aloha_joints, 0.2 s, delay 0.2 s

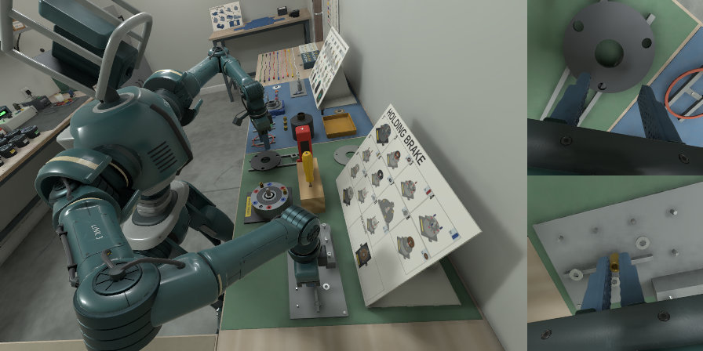R joints 98 44 -118 98 -88 66 -134, 470 -226 36, 0 0 -100, -11 99 0, 10. L joints 101 80 -113 138 -98 81 -95, 296 290 88, 0 0 -100, -44 90 0, 53. Torso joints 419. Base. Camera 526 -527 637, -24 73 -64, 97 14 -20
[1.764, 1.390, -1.972, 2.402, -1.702, 1.405, -1.664, 0.48, 1.703, 0.767, -2.065, 1.709, -1.530, 1.157, -2.341, 0.09, 0.419, 0.000, 0.000, 0.000]

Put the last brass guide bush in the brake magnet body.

[1.764, 1.390, -1.972, 2.403, -1.703, 1.405, -1.665, 0.48, 1.768, 0.761, -2.030, 1.808, -1.505, 1.224, -2.249, 0.00, 0.419, 0.000, 0.000, 0.000]
